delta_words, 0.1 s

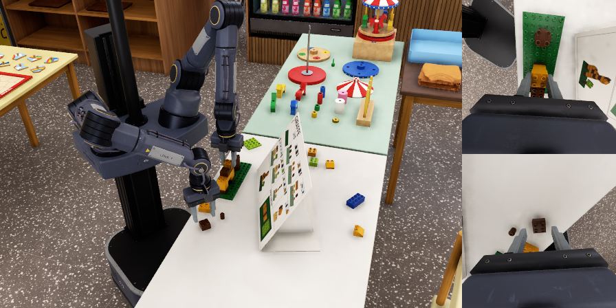R -140 1064 1141, 0 100 0, -91 0 -42, 52. L -57 1027 1382, 0 100 0, 94 0 -34, 31. Base. Camera 1118, -3 58 81, 100 5 0

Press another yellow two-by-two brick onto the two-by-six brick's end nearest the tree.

R right 0 L down 1 tipaway 0 close 9
